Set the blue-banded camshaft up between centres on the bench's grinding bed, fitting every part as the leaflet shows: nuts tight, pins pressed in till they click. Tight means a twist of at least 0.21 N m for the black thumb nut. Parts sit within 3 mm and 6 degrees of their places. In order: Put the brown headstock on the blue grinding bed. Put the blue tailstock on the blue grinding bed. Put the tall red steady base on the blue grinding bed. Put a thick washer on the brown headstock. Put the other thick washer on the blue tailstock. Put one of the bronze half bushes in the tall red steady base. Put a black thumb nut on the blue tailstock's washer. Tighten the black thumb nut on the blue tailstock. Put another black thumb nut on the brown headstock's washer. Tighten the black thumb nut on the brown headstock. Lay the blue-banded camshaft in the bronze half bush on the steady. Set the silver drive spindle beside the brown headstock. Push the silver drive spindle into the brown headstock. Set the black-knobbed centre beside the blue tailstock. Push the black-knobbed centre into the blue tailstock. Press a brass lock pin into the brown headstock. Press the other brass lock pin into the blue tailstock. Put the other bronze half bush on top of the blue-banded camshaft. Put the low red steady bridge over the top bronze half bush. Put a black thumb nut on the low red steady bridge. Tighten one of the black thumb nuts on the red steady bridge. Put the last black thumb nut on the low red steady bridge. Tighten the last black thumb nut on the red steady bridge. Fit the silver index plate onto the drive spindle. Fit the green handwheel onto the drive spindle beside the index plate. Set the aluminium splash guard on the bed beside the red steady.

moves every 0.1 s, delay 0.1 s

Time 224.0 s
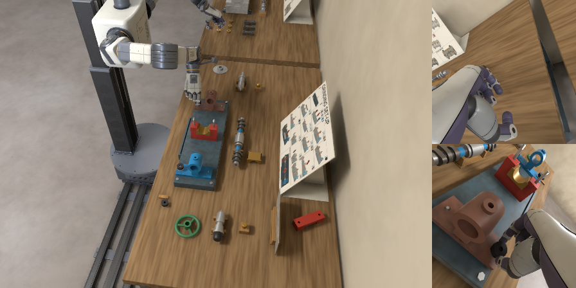C548 R477769566500600500499500400009t510530623i517562625m507545563r490542556l478541551e453681527 L498753705500600499402500479019t517477607i517429608m506457575r490460566l479461559e428703771

R502499500500511500500t515538481i507463480r500501500
R501499500500510500500
R501499500500510499500e502500503
R502499500500510499500
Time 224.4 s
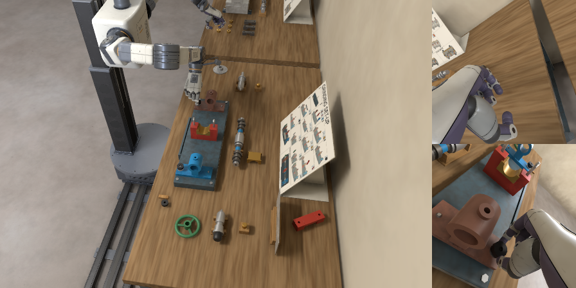C548 R477769566499600499484499401008t508530623i516562625m507545563r490543556l478542551e454682527 L498753705500600499402500479019t517477607i517429608m506457575r490460566l479461559e428703771

R502499500500510499500t517538482i507464481
R502499500501508500500
R502499500501506500500t519539481
R502499500501505500500
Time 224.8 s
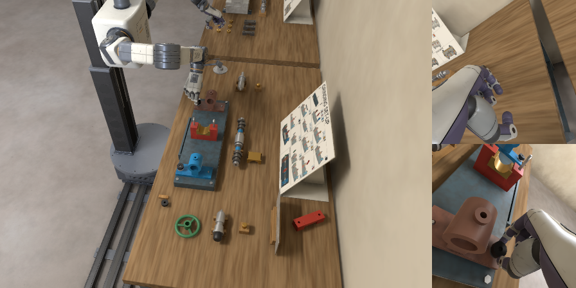C548 R477769566499600500474499404008t508530623i516562625m507545563r490543556l478542551e454682528 L498753705500600499402500479019t517477607i517429608m506457575r490460566l479461559e428703771

R503499500500504499500
R503499500500504499500
R503499500500504499500t521539480
R503499500500504500500
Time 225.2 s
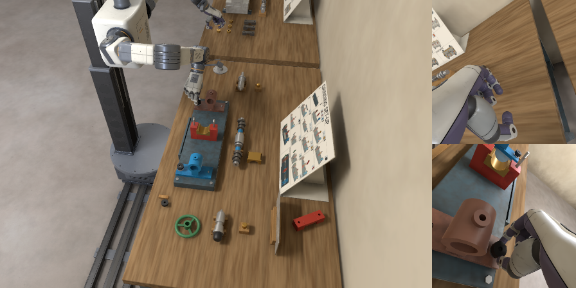C548 R477769566500600499469499405008t508530623i516562625m507545563r490543556l478542551e454683528 L498753705500600499402500479019t517477607i517429608m506457575r490460566l479461559e428703771

R502499500500504500500
R502500500500504500500
R502500500500504499500
R502500500500504499500
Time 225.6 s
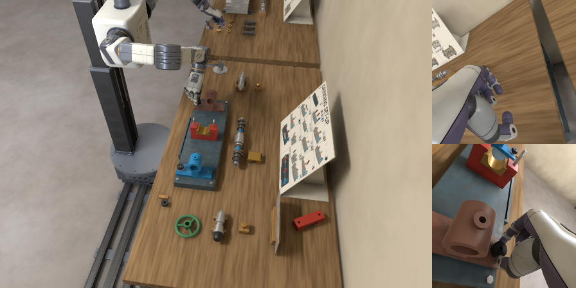C548 R477769566500600499465499406010t512529624i516562625m507545563r490543556l478542551e455683528 L498753705500600499402500479019t517477607i517429608m506457575r490460566l479461559e428703771

R502500500501504500500
Rt519540480i507464482
R501500499500502500500
hold
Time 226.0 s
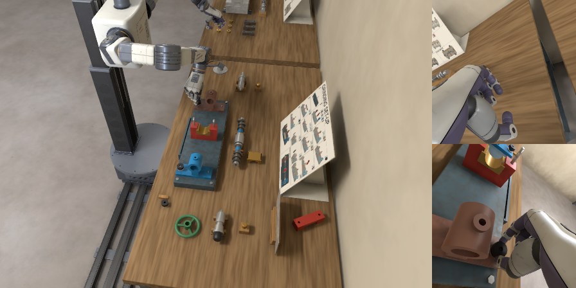C548 R477769566499600500462500407010t512529624i516563625m507545563r490543556l478542551e454683528 L498753705500600499402500479019t517477607i517429608m506457575r490460566l479461559e428703771

R501500500
hold
Rt513530488i504474489
Rt504509498i501492498
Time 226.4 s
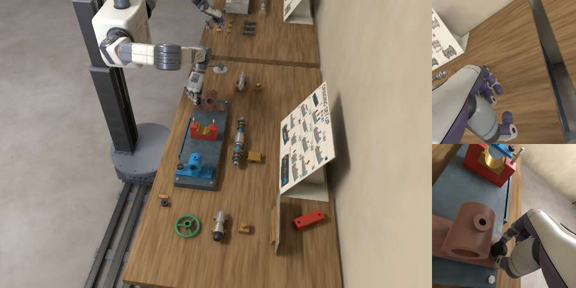C548 R477769566500600499462499407010t513529624i517563626m507545562r490543556l478542551e455683528 L498753705500600499402500479019t517477607i517429608m506457575r490460566l479461559e428703771

Rt500499500i499501500
Rt499496500i497503500
Rt501494500i498505500m500500501
Rt503493500i499508499m500499505r500498504l500499501
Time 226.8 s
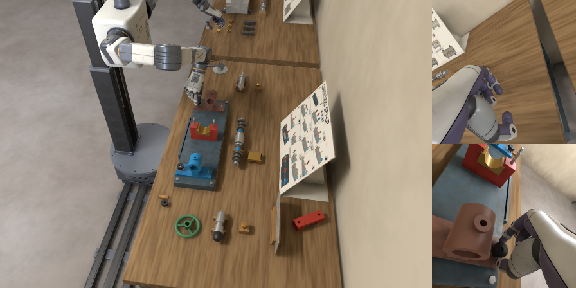C548 R478769566500600499461499408016t512525624i516566626m507545563r490543556l478542551e455683528 L499753705500600499402500479019t517477607i517429608m506457575r490460566l479461559e428703771

Rt502496500i499505499m500499506r500499504l501498505
Rt502499500m499500506r500498507l500498504
Rt501502500m499500506l501498504
Ri500499500m500500505r500499505l501499505
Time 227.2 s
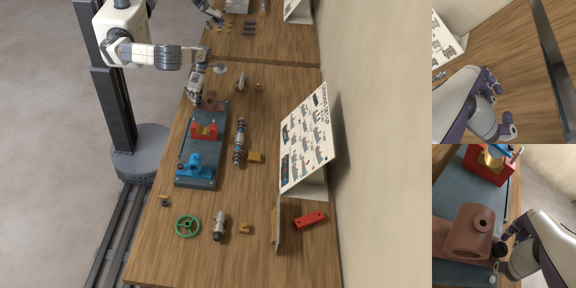C548 R477769566500600499461499408021t515522624i515571625m506544570r490540563l478539555e455683528 L498753705500600499402500479019t517477607i517429608m506457575r490460566l479461559e428703771

R500498500m500500502r500500502l501500504
R500492500m500500502r500500502
R500487500
R500485500
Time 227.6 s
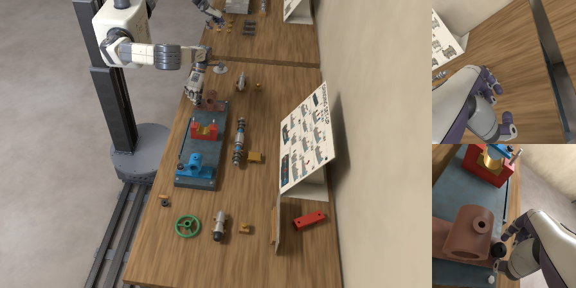C548 R478767566500600499461499408019t515523624i515571625m506543573r490540565l479539559e454682528 L498753705500600499402500479019t517477607i517429608m506457575r490460566l479461559e428703771

R500487500
R500492500
hold
hold
